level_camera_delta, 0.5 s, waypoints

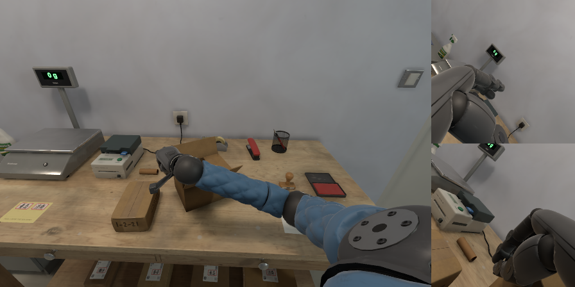R -174 406 522, -23 87 44, -48 -50 72, 0, tips 16 41 123, 24 52 125, 6 50 124, -13 51 121. L -328 74 185, 56 15 81, 82 1 -57, 96, tips 17 13 122, 29 -106 124, 6 -107 125, -18 -107 121. Camera 559, 0 50 86, 100 0 0

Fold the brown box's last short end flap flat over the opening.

R559515540495508491500t500503499i500497499m500500499r500500500 L500500500
